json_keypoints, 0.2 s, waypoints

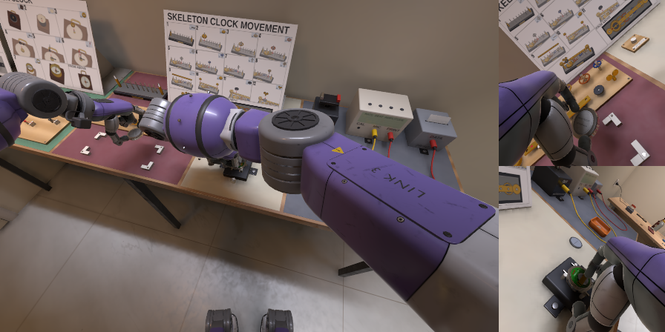R 481 60 834, 0 -10 -99, 2 -99 10, 24, tips 16 20 106, 16 75 108, 6 43 74, -10 41 66. L 545 329 888, 0 0 -100, -91 42 0, 24, tips 16 -20 107, 17 -73 108, 6 -45 63, -10 -43 56. Base. Camera 155 0 1307, 56 0 -83, 0 -100 0
{"right": {"points": [480.5, 72.1, 953.7, 480.1, 81.7, 832.0, 481.0, 38.0, 836.5], "thumb": [16.2, 19.9, 106.5], "index": [16.5, 74.6, 107.8], "middle": [6.5, 43.1, 74.0], "ring": [-10.0, 40.6, 65.7]}, "left": {"points": [544.6, 328.8, 1007.9, 524.5, 338.5, 887.9, 564.5, 320.2, 887.8], "thumb": [16.0, -19.9, 106.8], "index": [16.8, -73.1, 107.7], "middle": [6.3, -44.7, 63.1], "ring": [-10.1, -42.7, 56.2]}, "base": [0.0, 0.0, 0.000]}

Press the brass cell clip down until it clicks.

{"right": {"points": [480.8, 72.7, 940.5, 480.1, 81.8, 818.9, 481.2, 38.6, 823.4], "thumb": [16.1, 19.9, 106.5], "index": [16.5, 74.7, 107.7], "middle": [6.5, 43.3, 73.1], "ring": [-10.0, 40.8, 64.8]}, "left": {"points": [544.2, 329.0, 1007.4, 530.4, 334.9, 887.4, 557.5, 322.6, 887.4], "thumb": [16.3, -24.7, 105.1], "index": [17.7, -67.7, 105.9], "middle": [6.3, -44.7, 63.9], "ring": [-10.1, -42.8, 57.0]}, "base": [0.1, 0.0, 0.000]}
